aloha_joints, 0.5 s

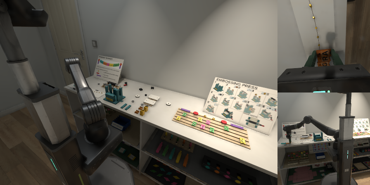R joints -66 70 32 0 77 158, 418 641 25, 0 0 -100, -100 3 0, 45. Torso joints 401. Base. Camera -312 -536 654, 75 45 -49, 52 -85 1
[-1.149, 1.220, 0.564, -0.001, 1.352, 2.752, 0.41, 0.401, 0.000, 0.000, 0.000]

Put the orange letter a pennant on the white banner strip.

[-1.150, 1.243, 0.565, -0.001, 1.330, 2.753, 0.32, 0.401, 0.000, 0.000, 0.000]
